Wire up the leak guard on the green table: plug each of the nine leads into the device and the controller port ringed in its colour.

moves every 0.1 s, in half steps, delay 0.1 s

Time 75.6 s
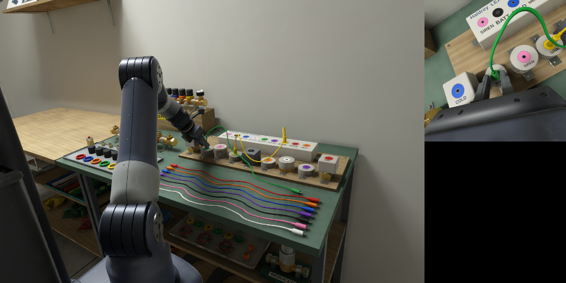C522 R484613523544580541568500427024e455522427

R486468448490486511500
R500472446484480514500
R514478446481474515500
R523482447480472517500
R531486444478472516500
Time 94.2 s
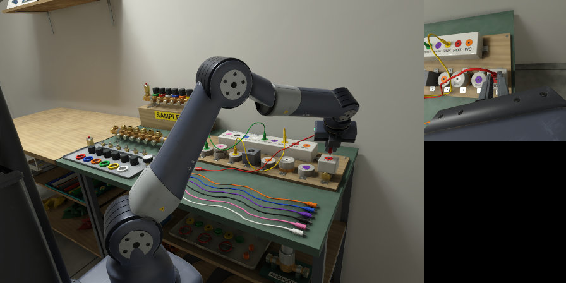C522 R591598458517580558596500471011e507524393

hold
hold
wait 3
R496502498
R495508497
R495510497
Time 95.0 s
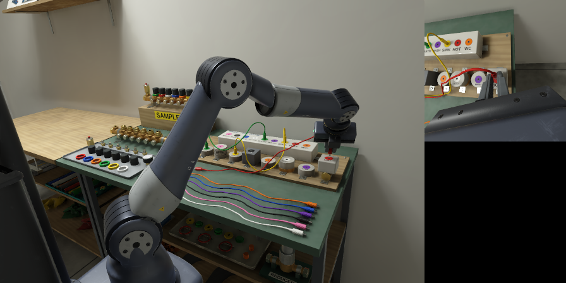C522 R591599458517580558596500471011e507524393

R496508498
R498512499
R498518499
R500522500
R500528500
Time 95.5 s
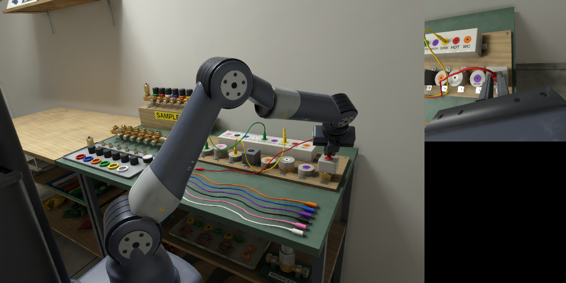C522 R590601458518579558596500471011e507524393

R500532500
R500534500
R500528500
R500526500
R500518500
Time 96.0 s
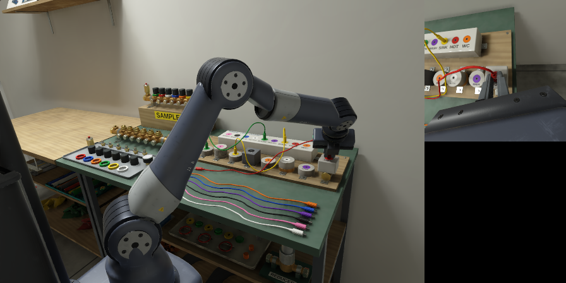C522 R590603458518578560596500471011e507525393

R500508500
R500502500
R500496500
hold
R500494500
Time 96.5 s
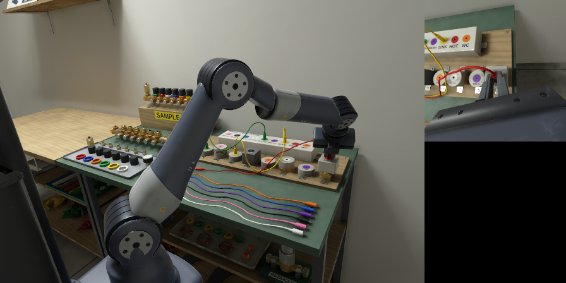C522 R590603458517580558596501471011e507525394

hold
hold
R498498499
hold
R498498499500500500500
hold
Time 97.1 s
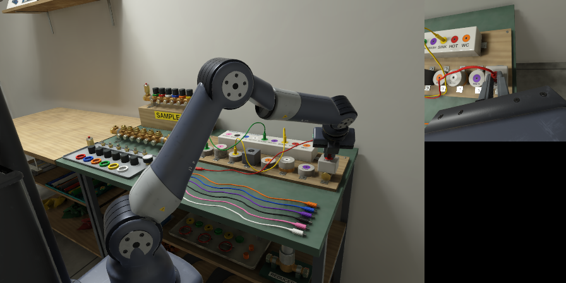C522 R590603458517580558596500471011e507525394

R498498499500500500513
hold
hold
hold
R496496494
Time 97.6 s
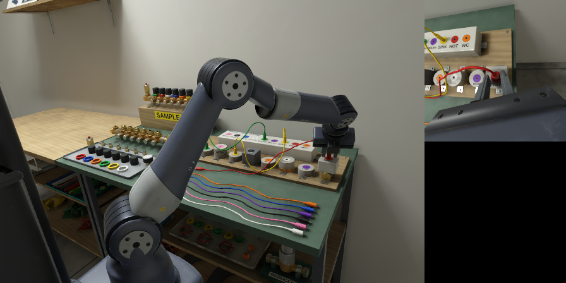C522 R590602458517580557596500471024e507525394

R491488482
R481476466500502500500
R466470449496506500500
R445470441489512503500
R422474442479524510500
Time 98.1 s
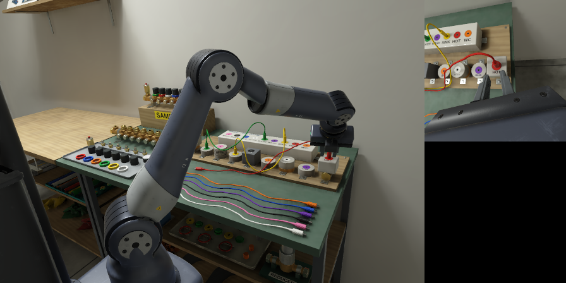C522 R587599451518581556595500469024e502520390

R405480454470532514500
R398486471467534517500
R399492487468536519500
R398498502470536523500
R394502513472536524500
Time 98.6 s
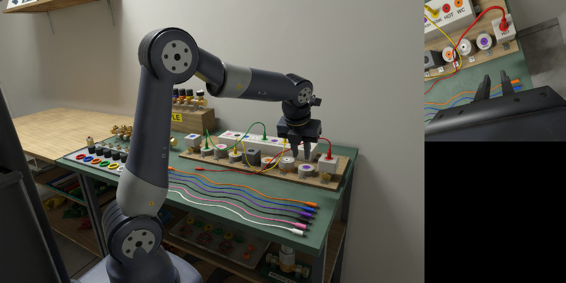C522 R563594441519594529583500444024e481509386

R392506523471538526500
R389508533474540529500
R387510541475540532500
R388512548477540536500
R393516555479540537500
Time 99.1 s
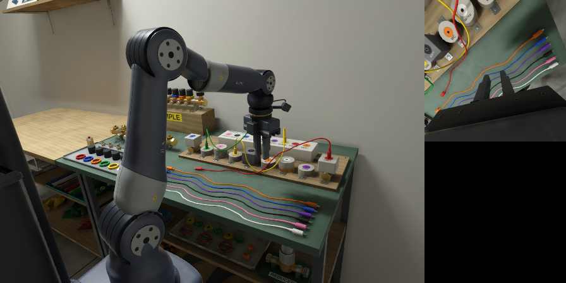C522 R531596449498600499555500417024e475508392

R398516558483538538500
R402518565486538540500
R407520567489540539500
R414522568491540540500
R423524568494540542500
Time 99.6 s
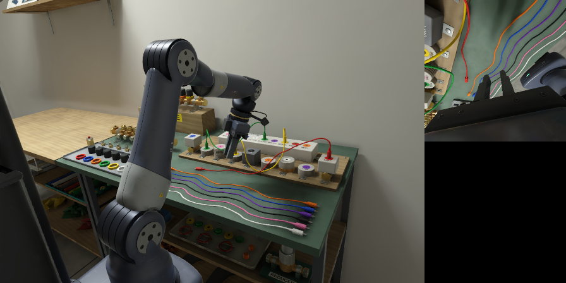C522 R507600463466594491525500403024e479514405

R431526568499540542500
R440528568501540541500
R451530565504540540500
R464532558505538539500
R479532545508532533500
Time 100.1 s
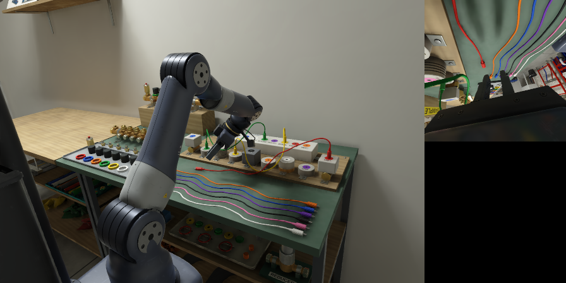C522 R489608482432573510485500401024e485522416

R490530533507524526500
R496528521505516516500
R499524511
R501516503
R500506500
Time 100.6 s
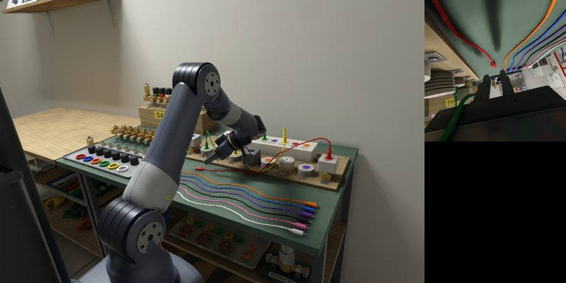C522 R487616489424560524469500405024e490528421

hold
hold
R482510504500502500494
R465522511
R461530511
R466532510
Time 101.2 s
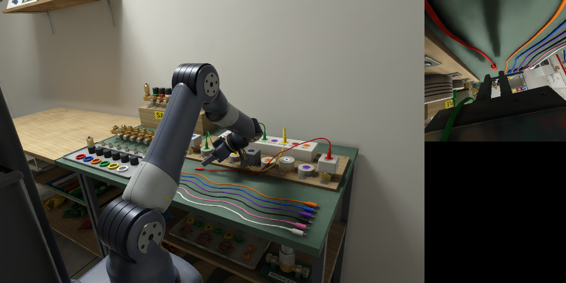C522 R484618490424560525469500405019e489529423

R479528505
R490518502
R498506499
hold
hold
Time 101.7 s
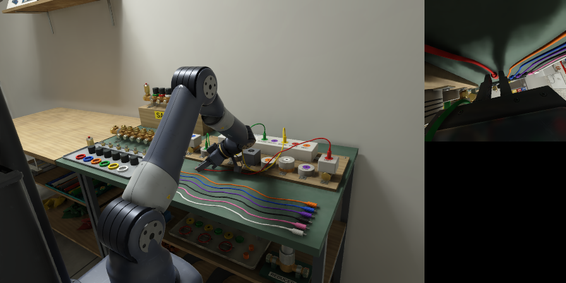C522 R478624492424560525469500405018e489531426

R501502498500500500482
hold
hold
hold
R502490501
R504470500
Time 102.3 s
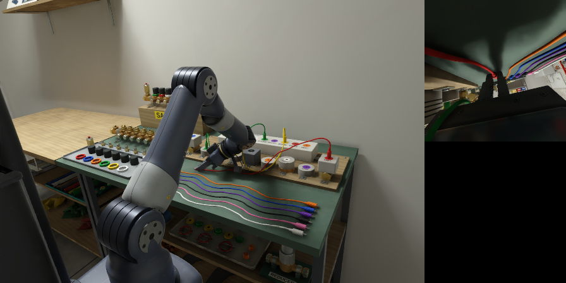C522 R478624492424560525469500405012e489531426

R511442497500498496500
R521418495497496487500
R532400494494494477500
R546392494490492468500
R557390493489490461500
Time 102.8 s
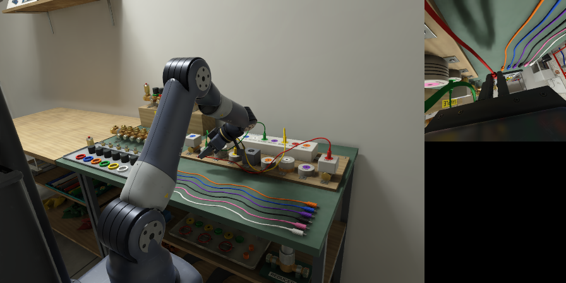C522 R483608492429567522471501404012e484524419

R568394494489488456500
R574398495489486452500
R578406497488486449500
R580418498489488447500
R583430500491486446500
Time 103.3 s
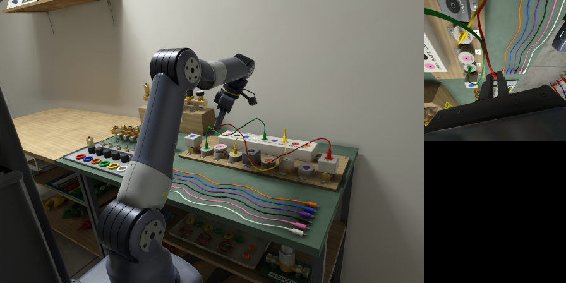C522 R501580491462592507483500402012e479519415

R584440502493486447500
R585452505496486446500
R588466507496486446500
R590476508497486445500
R595490512499484445500
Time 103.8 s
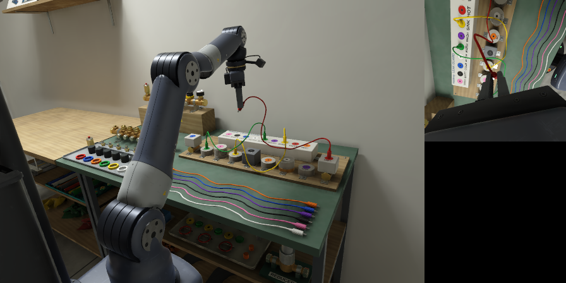C522 R524565493510599500495501400012e479522419

R602506516500484444500
R609528520501486449500
R609550524502488456500
R605572527500490469500
R595588528499494484500
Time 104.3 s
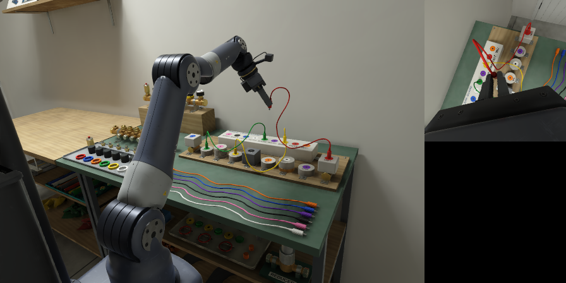C522 R552568498554584504507501400012e480523421

R585602528
R574610527
R555602519
R536586514
R519562507
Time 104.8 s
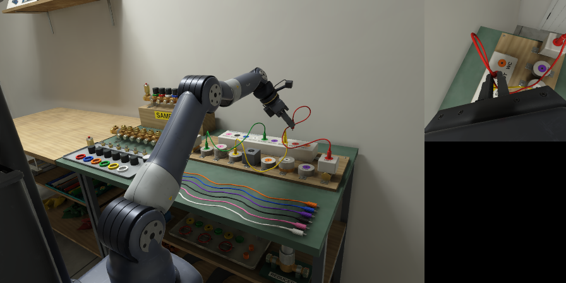C522 R573594505559580505509499400012e492539431

R508540502
R503518499
R501508498
R498504499
hold
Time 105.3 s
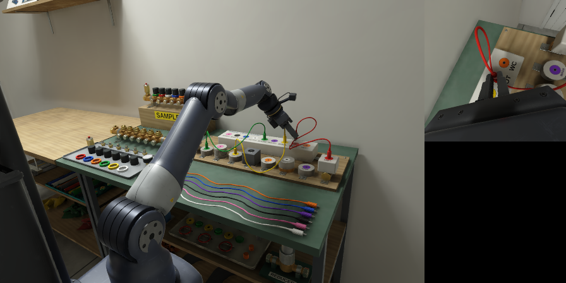C522 R576603506559580505510500400012e494543433

hold
hold
R501500498501500498500
hold
R499498497
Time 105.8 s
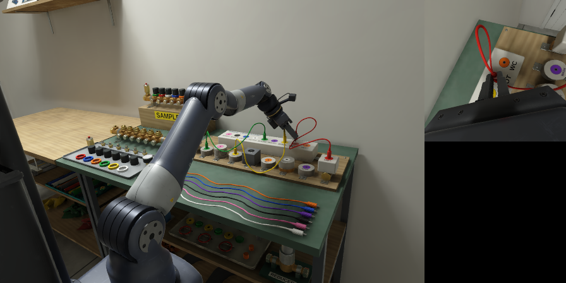C522 R576604506560580506510500400012e494543433

hold
hold
R499484497
R499470497
R500464500
R500466504
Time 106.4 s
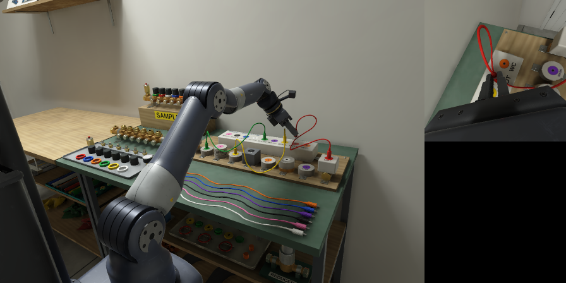C522 R576600506560580506510500400012e494542433

R498476504
R498486504
hold
hold
hold
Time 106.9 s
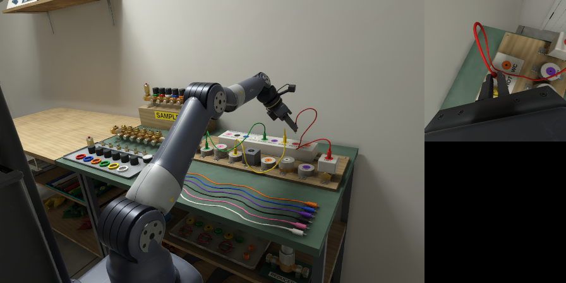C522 R576596508560580506510500400012e494543434

hold
hold
R502498496
hold
hold
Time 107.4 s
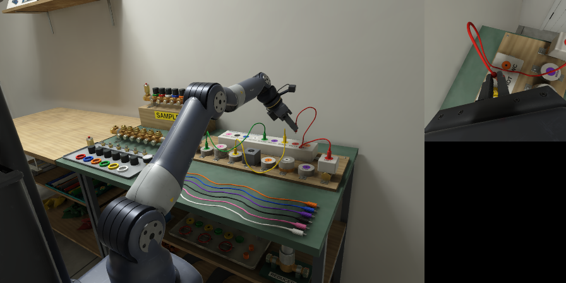C522 R576596507560580506510500400012e494543434

hold
hold
hold
hold
hold
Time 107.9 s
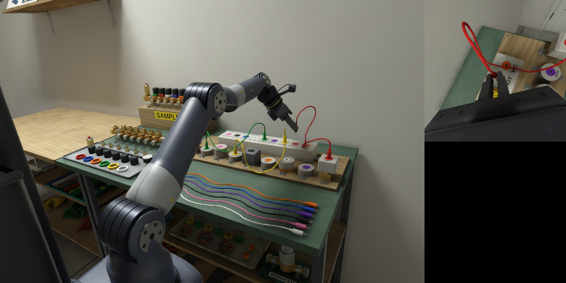C522 R576596507560580506510500400012e494543433

R497510492
R495522488
R497528489
R498528495
R499522497
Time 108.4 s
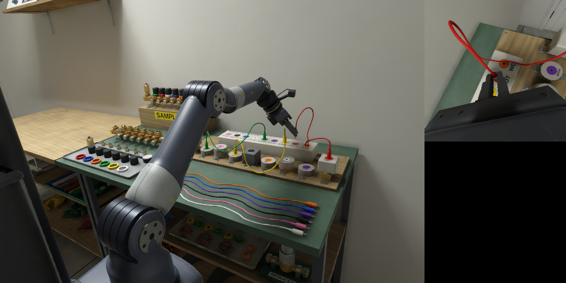C522 R575601506560580506510500400012e493541433

R498512499
R499504497
hold
hold
hold
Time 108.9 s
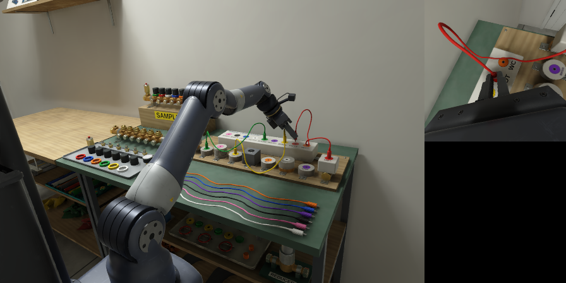C522 R575603506560580506510500400012e494542433

hold
hold
hold
hold
hold
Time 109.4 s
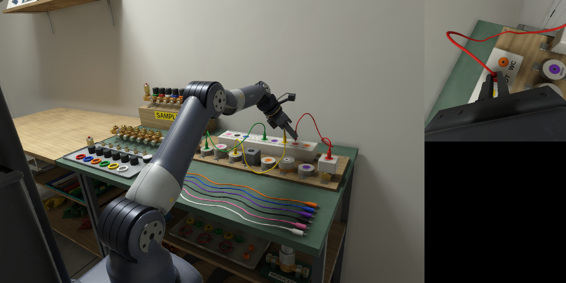C522 R575603506560580506510500400012e494542433

hold
hold
hold
hold
hold
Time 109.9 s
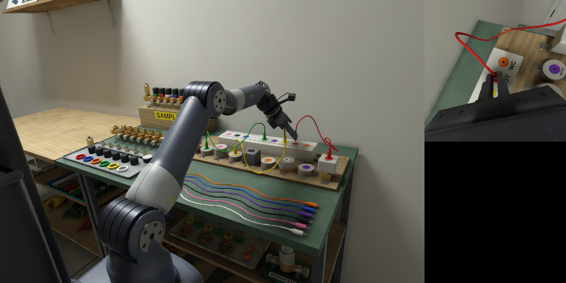C522 R575603506560580506510500400012e494542433

hold
hold
hold
hold
hold
R500504500
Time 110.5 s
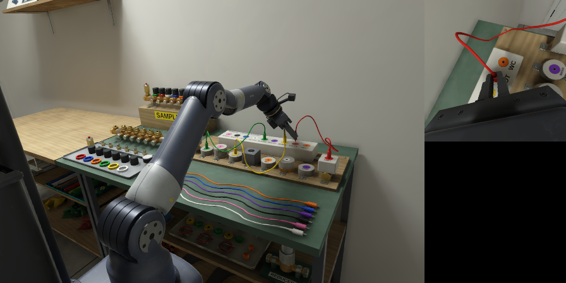C522 R575603506560580506510500400012e494542433

R502510501
R502512501
R501510498
R499514497
R499520497
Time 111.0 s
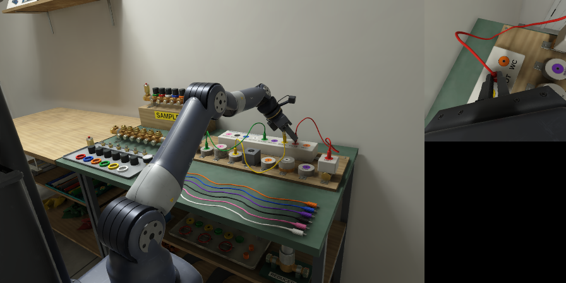C522 R576606506560580506510500400012e494543433

R500526500
R500530500
R500534500
R498532499
R500534500
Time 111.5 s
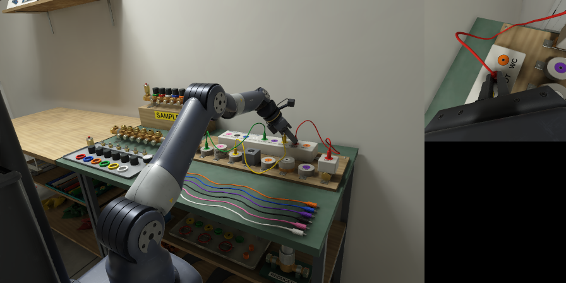C522 R576608506561579506510500400012e494543434

R498532499
R498522499
R499512497
R499504497
R499498497
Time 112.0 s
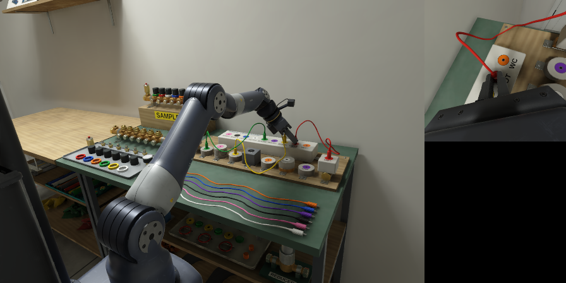C522 R576608506561579506510500400012e494543434

R498496499
hold
R498496499
hold
R498496499502500501512
hold
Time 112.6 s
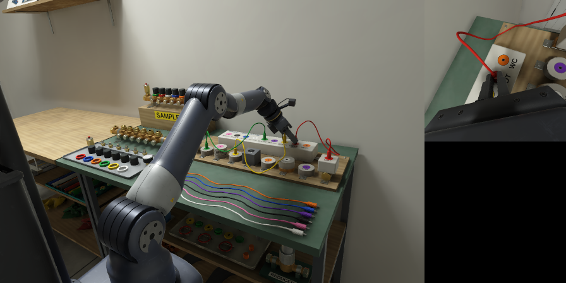C522 R576608506560580506510500400012e494543434

hold
hold
R499496497
R493484496
R487468495
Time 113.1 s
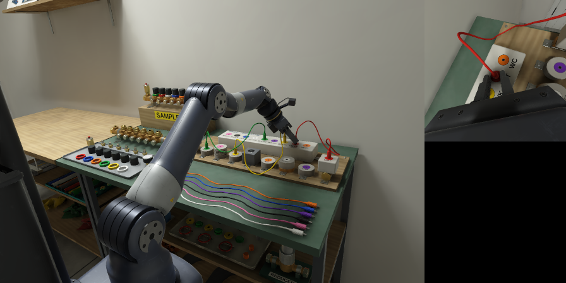C522 R575607506560580506510500400023e494543433

R475446492498502504500
R463426485500504509500
R446412479500508518500
R429404473499510529500
R410414470498514535500
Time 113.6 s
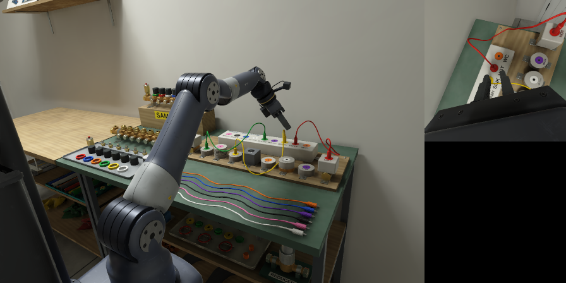C522 R567592503554584504506501400024e490536430

R394426466499516538500
R380448466501516541500
R371464468502518544500
R366486472504518545500
R364502476505518543500
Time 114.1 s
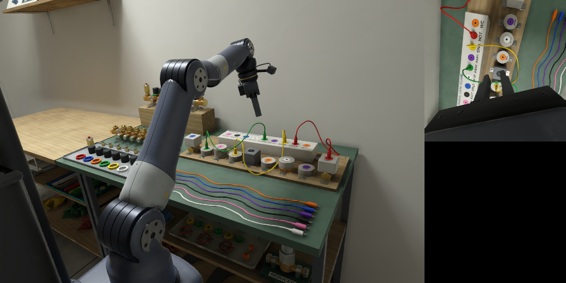C522 R535574495519598499490501400024e483526423

R362514477507518544500
R366524481507516544500
R366536486509516543500
R371542488510518541500
R372550491512518542500
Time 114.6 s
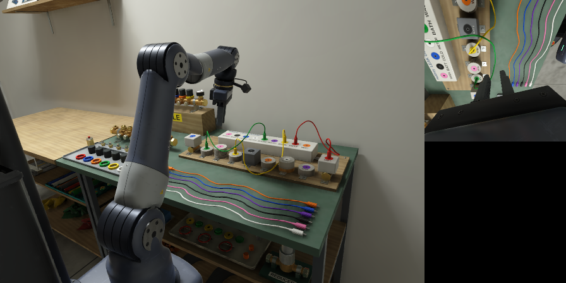C522 R499581490481598506475501403024e473516412

R377558495512518542500
R382566498516518544500
R389570502518518543500
R398578506519520546500
R414582510522520545500
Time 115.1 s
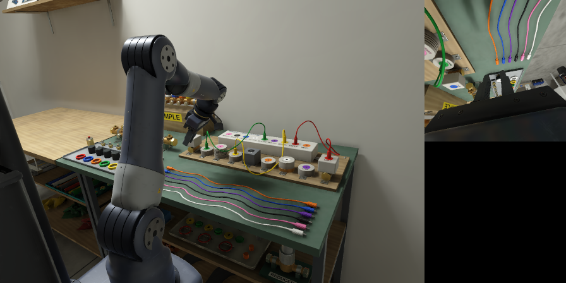C522 R467597489448582524459501409024e468511405

R443576511520520540500
R469562511517516529500
R487548509511510519500
R495536504
R500520500503502504500
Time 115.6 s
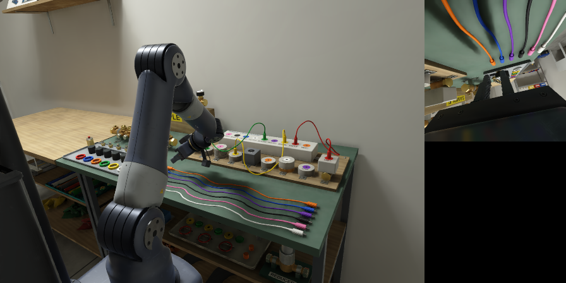C522 R456614492432561542447500415024e472516414

R501510498
R501504498500500500500
hold
hold
R484508510500500500494
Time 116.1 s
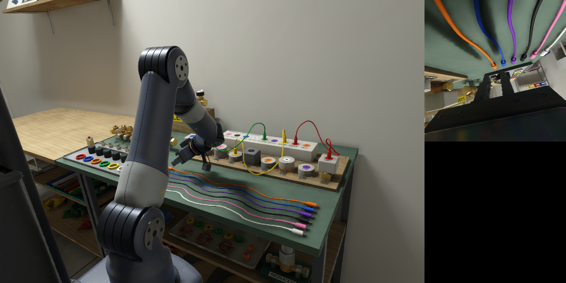C522 R456616492432560543447500415024e473518416

R469520520
R466530523
R473532518
R483528511
R494518504
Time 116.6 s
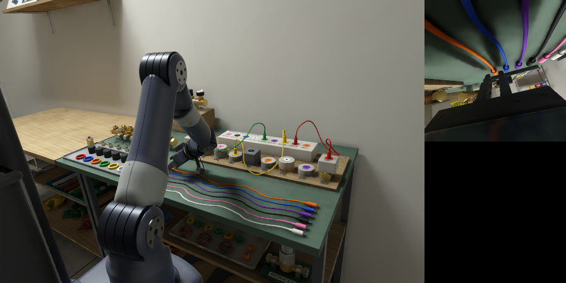C522 R449623497432560542447500415018e471521422

R498508499
hold
hold
R499500497500500500483
hold
hold
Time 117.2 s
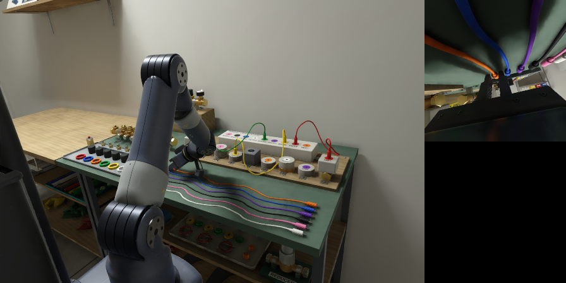C522 R449625497432560542447500415013e471522424

hold
R503488499
R505468498
R513446496497496492500
R527434491490488484500
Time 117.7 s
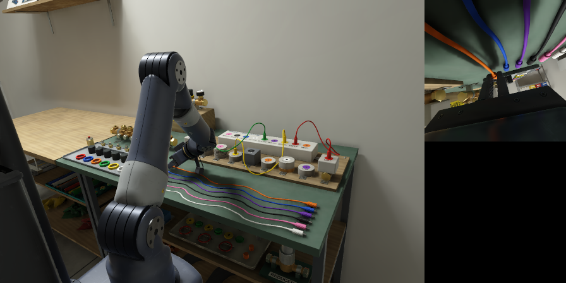C522 R449620497432561542447500415011e471521422

R548434486486480475500
R570444482482472464500
R590458478482470457500
R601470478482470455500
R606478478485470454500
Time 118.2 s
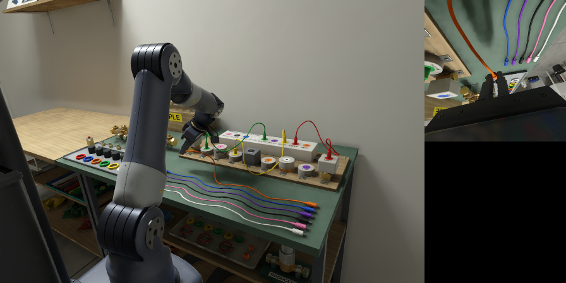C522 R464607494445581522465501407011e470516414

R608484477488470453500
R610486478491470453500
R610490478494468454500
R612492479497468453500
R614492479499468453500
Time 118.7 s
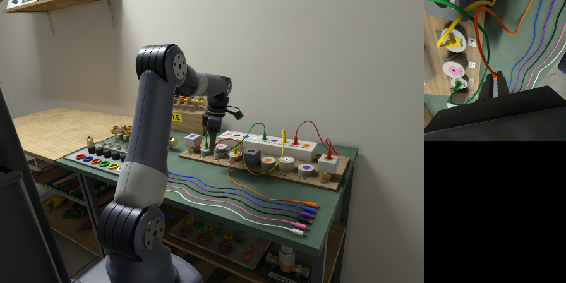C522 R496602488484599501495501400011e472517414

R612492483502468452500
R608496486504468453500
R603498487507468452500
R599502490510468454500
R595506495512468454500
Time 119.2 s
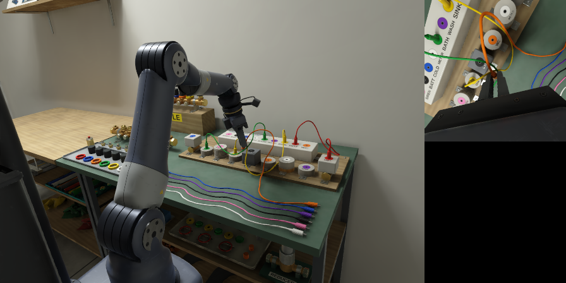C522 R523600485523597505521500402011e473515411

R589512498516468455500
R572524503516472461500
R551534506511480474500
R530536507507488486500
R513530502
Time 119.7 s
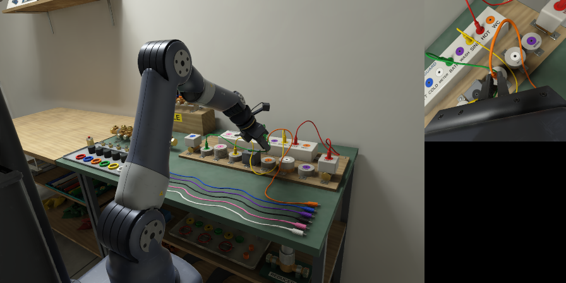C522 R545606486552581527546500411011e475514408

R500518500
R498508499
R501504498
hold
hold
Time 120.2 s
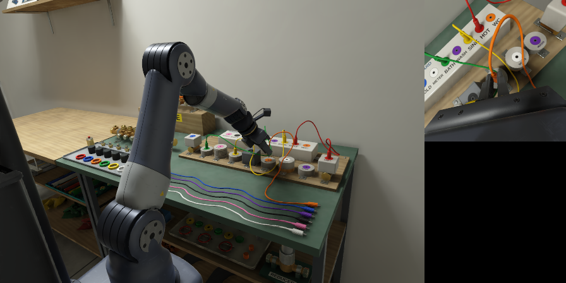C522 R546610486552580528547500412011e477516410

R498498499
hold
hold
hold
R494486504
R488470510
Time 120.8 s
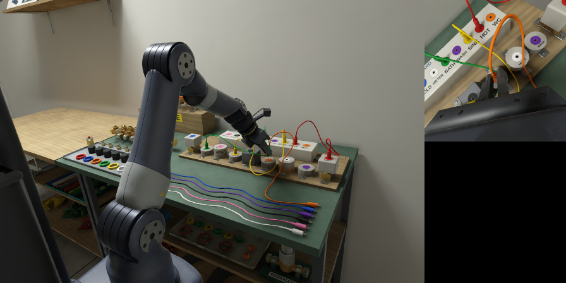C522 R546610486552580528547501412011e477516410

R483458516
R480452521
R478450520
R480454517
R487466512
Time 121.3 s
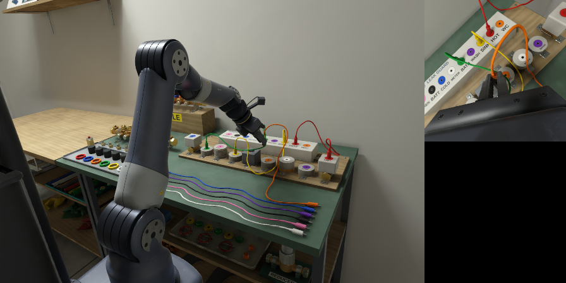C522 R541599491552580528547500412011e473514408

R494482508
R499492502
hold
hold
hold
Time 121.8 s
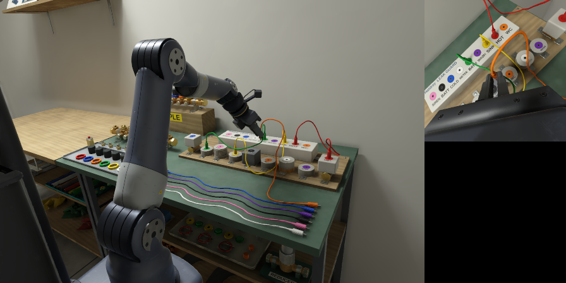C522 R539595493552580528547500412011e472513408

R485492503
R469482509
R463470510
R466464510
R475466505
R486472502
